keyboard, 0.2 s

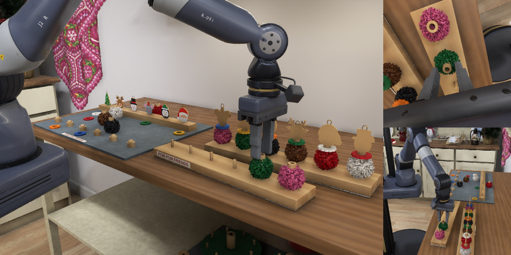R 141 260 681, -1 100 1, -71 0 -70, 30. Base. Camera 348, -1 29 96, 100 3 0

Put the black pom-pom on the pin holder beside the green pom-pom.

> a9 r17 w9
